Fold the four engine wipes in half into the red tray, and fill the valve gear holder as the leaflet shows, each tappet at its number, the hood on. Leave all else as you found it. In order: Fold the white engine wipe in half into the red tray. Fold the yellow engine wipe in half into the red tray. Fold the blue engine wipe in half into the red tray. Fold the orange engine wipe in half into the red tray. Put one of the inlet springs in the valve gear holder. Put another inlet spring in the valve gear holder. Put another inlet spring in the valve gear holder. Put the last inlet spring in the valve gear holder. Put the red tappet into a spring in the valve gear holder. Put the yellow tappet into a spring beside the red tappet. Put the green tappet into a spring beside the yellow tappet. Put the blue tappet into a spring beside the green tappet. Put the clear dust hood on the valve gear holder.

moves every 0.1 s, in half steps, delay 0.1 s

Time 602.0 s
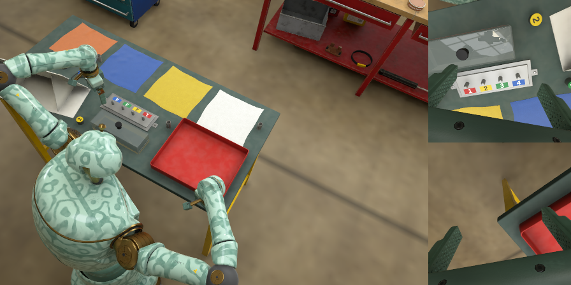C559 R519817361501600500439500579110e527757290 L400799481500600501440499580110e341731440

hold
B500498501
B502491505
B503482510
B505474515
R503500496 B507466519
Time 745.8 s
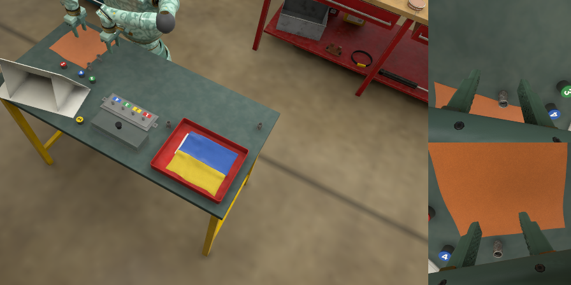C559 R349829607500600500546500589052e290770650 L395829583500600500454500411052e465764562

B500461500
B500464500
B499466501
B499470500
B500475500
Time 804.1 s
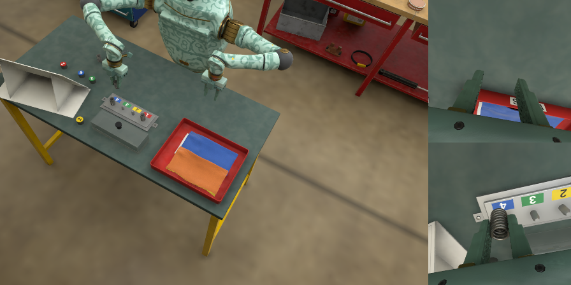C559 R410832522492599485589500454023e377774594 L522828510492598485589500454044e599773525

R546500448
R546500448
R542500450
R540500451
R535506454
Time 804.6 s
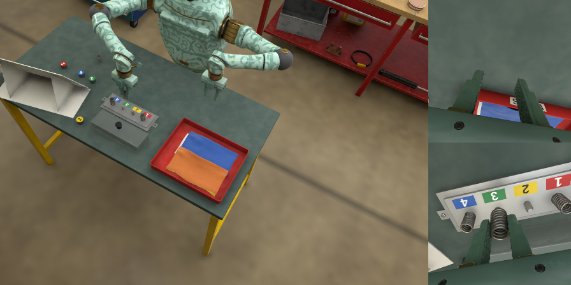C559 R422832507492599485589500454023e390775580 L522827510492598485589500454044e599773525

R529514459
R520522463
R514526469
R509524478
R506516486
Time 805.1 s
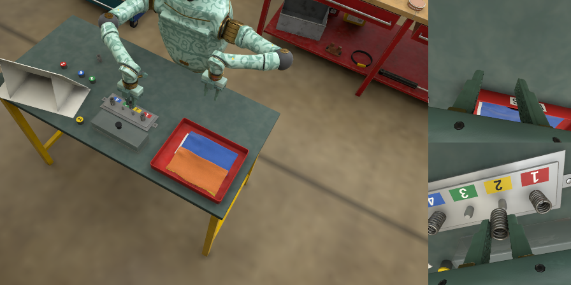C559 R429838497492599485589500454023e401779571 L522828510492598485589500454044e599773525

R504508494
hold
hold
hold
R498504501
R497510499
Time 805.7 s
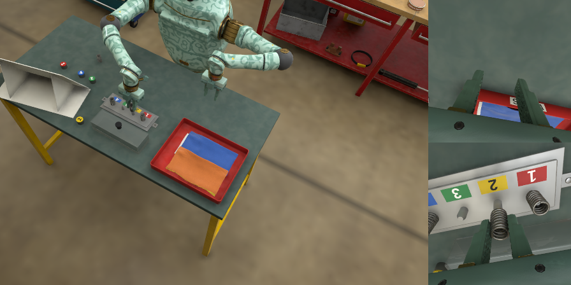C559 R429839495492598485589500454023e403781569 L522827510492598485589500454044e599773525

R497512499
R500512500
R501512502
R501514502
R498516501
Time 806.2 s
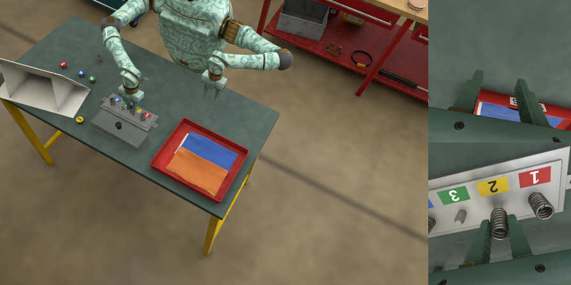C559 R429843495492599485589500454023e403783569 L522828510492598485589500454044e599773525

R500516500
R500512500
R500512500
R500510500
R500508500
